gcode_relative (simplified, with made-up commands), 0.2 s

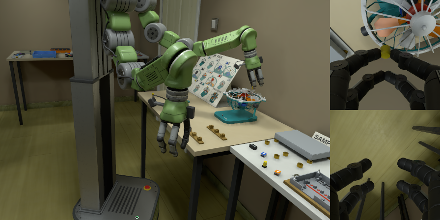R 352 -520 154, 0 0 -100, 34 94 0, 35, tips 19 -26 146, 18 25 147, -18 25 147, -18 -25 146. L 697 125 205, 36 3 -93, -6 100 0, 10, tips 18 13 146, 18 -12 146, -18 -5 145, -18 5 145. Base. Camera 409 -1166 516, -13 93 -36, 99 15 5

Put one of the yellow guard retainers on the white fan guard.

T1 G91 G1 X0.0 Y0.0 Z0.0 A0.0 B0.0 C0.0 S35.1
T2 G91 G1 X37.7 Y12.6 Z-9.6 A0.2 B-0.3 C-7.6 S0.0
